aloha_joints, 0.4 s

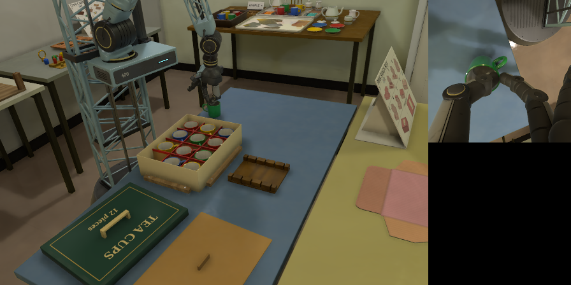R joints -13 32 18 137 -9 21 -134, 393 214 69, -17 2 -98, -97 15 18, 0, tips 0 -12 175, 30 119 162, 0 8 178, -30 123 159. Torso joints 494. Base. Camera 1525 -778 767, -64 56 -52, 69 72 -8
[-0.224, 0.557, 0.307, 2.386, -0.166, 0.370, -2.336, 0.00, 0.000, -0.012, 0.175, 0.030, 0.119, 0.162, 0.000, 0.008, 0.178, -0.030, 0.123, 0.159, 0.494, 0.000, 0.000, 0.000]

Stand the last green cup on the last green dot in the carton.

[-0.170, 0.460, 0.368, 2.392, -0.125, 0.462, -2.346, 0.00, 0.000, 0.009, 0.164, 0.030, 0.109, 0.169, 0.000, -0.025, 0.157, -0.030, 0.109, 0.170, 0.494, 0.000, 0.000, 0.000]
